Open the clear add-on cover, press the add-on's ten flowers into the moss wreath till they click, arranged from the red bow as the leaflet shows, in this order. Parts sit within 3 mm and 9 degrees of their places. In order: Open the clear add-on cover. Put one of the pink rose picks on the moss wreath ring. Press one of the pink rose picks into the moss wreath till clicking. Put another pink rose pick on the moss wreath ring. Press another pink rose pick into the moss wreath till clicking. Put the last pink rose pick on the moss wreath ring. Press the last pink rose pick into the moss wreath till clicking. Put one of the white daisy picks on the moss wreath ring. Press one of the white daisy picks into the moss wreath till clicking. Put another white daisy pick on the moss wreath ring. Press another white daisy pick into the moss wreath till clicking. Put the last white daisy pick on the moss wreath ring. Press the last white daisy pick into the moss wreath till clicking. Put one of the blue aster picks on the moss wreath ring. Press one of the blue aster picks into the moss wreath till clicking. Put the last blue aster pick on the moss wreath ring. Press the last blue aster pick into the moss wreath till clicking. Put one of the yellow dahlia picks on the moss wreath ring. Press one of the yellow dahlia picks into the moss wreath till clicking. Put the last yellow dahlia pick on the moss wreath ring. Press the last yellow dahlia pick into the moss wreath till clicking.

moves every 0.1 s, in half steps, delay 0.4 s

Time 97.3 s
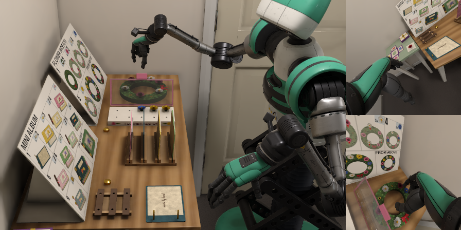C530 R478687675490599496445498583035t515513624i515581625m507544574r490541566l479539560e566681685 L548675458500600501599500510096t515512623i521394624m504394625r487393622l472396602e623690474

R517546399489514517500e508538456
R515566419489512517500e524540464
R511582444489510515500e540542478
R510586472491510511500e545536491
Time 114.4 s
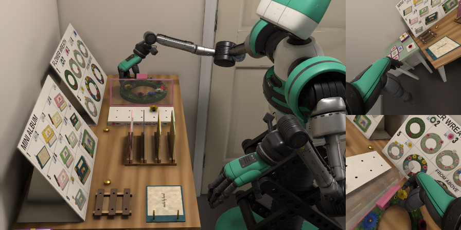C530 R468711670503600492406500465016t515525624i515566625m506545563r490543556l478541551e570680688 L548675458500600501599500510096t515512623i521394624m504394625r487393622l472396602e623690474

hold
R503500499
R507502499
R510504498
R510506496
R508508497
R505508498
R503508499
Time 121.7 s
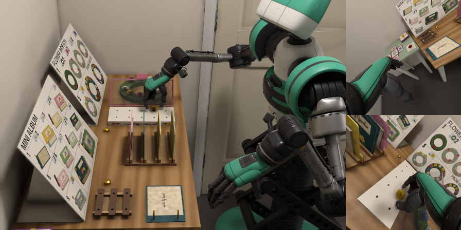C530 R495716637500600500404500473027t515517624i515575626m506544574r490540566l479539559e586685693 L548675458500600501599500510096t515512623i521394624m504394625r487393622l472396602e623690474

Rt500504500i500498499
Rt500501500i500496499
Rt501505499i501492498r500500499
Rt501509498i502488497m500500497r500500497l500500498
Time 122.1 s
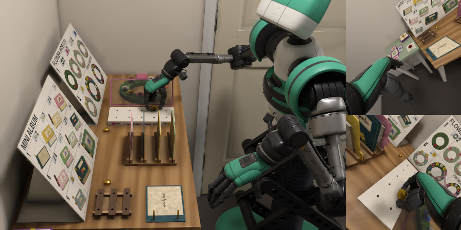C530 R495718637500600500404500473019t515522624i515568626m506544574r490540566l479539559e586686692 L548675458500600501599500510096t515512623i521394624m504394625r487393622l472396602e623690474

Rt501512497i502486496
Rm500500497r500500497l501500497
R500486500m500500497r500500497
R500464500m500500497l501501498
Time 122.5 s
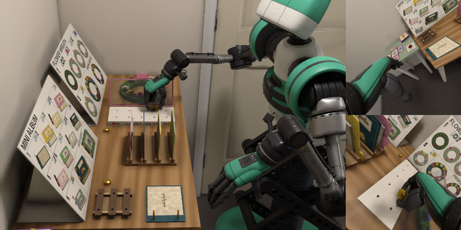C530 R495718637500600500404500473017t515523625i515566626m506544574r490540566l479539559e586686692 L548675458500600501599500510096t515512623i521394624m504394625r487393622l472396602e623690474

R495438507m500500497r500500497l500500498
R489418517
R479406530m500500497r500500497l500500498
R470404541
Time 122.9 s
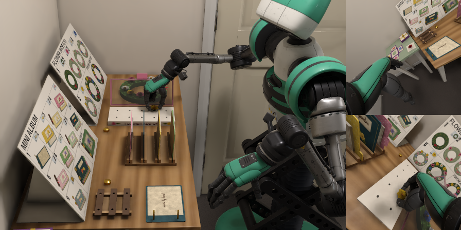C530 R495717637500600500404500473016t515524624i515565625m506544570r491540562l479539556e586685692 L548675458500600501599500510096t515512623i521394624m504394625r487393622l472396602e623690474

R463412552m500500497r499501498l500501498
R458422563
R454436574m500501498r499501499l500501498
R450452583
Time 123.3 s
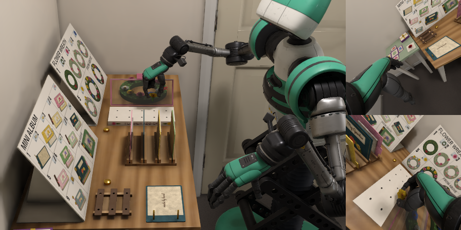C530 R493702640500600500404500473016t515524624i515565625m507544567r491540559l479540554e581681694 L548675458500600501599500510096t515512623i521394624m504394625r487393622l472396602e623690474

R447472589i502488497m500501499r500501499l500501499
R446494592
R449518591
R452538588r500502499
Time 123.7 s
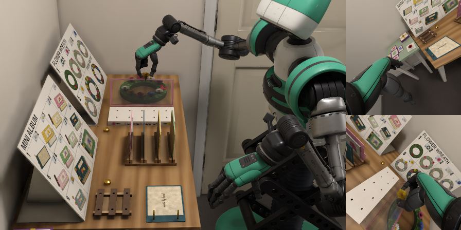C530 R485686652500600500404500473016t515524624i515565625m507544564r490540558l479541552e575675695 L548675458500600501599500510096t515512623i521394624m504394625r487393622l472396602e623690474

R455556581
R459570572
R465582561
R470590550
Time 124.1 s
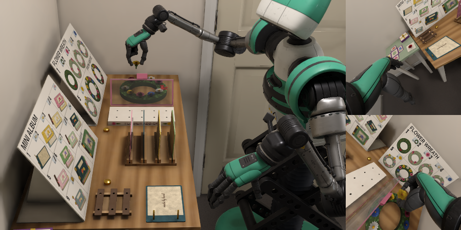C530 R475684670500600499404500473017t515524624i516565625m507545563r490541557l478542551e571671695 L548675458500600501599500510096t515512623i521394624m504394625r487393622l472396602e623690474

R476586537
R482572523
R489548511
R496524505
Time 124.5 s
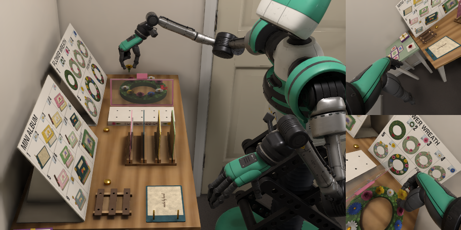C530 R466696685500600499404500473017t515524624i516565625m507545563r490543556l478542551e569673693 L548675458500600501599500510096t515512623i521394624m504394625r487393622l472396602e623690474

hold
hold
hold
hold
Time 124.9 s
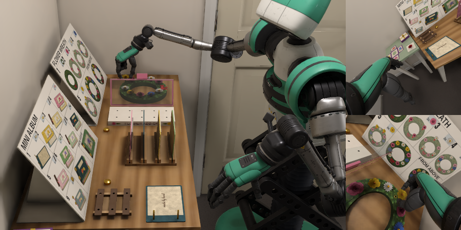C530 R463711691500600499404500473017t515524624i516565625m507545563r490543556l478542551e567675689 L548675458500600501599500510096t515512623i521394624m504394625r487393622l472396602e623690474

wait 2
R501500498
R502504494
R502506494
R502508496
R501508498
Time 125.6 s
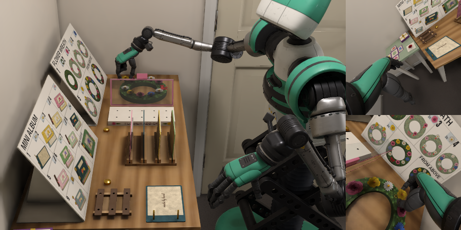C530 R462712692500600500404500473017t515524624i516565626m507545563r490543556l478542551e567676689 L548675458500600501599500510096t515512623i521394624m504394625r487393622l472396602e623690474

R500508500
R500508500
R500508500
R502510501
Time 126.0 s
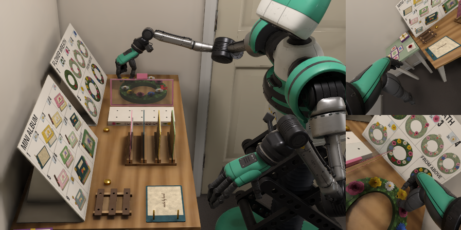C530 R463713691500600500404500473017t515524624i516565626m507545563r490543556l478542551e567676689 L548675458500600501599500510096t515512623i521394624m504394625r487393622l472396602e623690474

R502510501
R500510500
R500510500
R500508500
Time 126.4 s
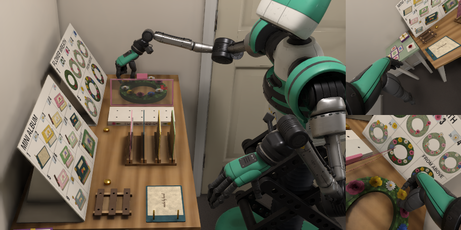C530 R463715691500600500404500473017t515524624i516565626m507545563r490543556l478542551e567677689 L548675458500600501599500510096t515512623i521394624m504394625r487393622l472396602e623690474

hold
hold
hold
Rt501506499i501494499
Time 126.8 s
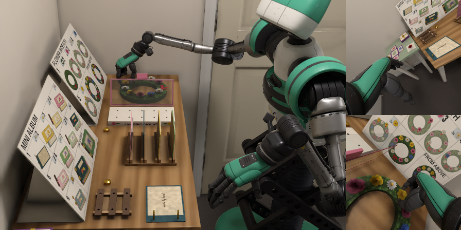C530 R463717691500600500404500473017t515524624i516565626m507545563r490543556l478542551e567678689 L548675458500600501599500510096t515512623i521394624m504394625r487393622l472396602e623690474

R500498500t501500500i500499500
R500496500t500499500i500501500
R500492500t500498500i500501500
R500482500t500498500i500502500
R500472500t500497500i500502500
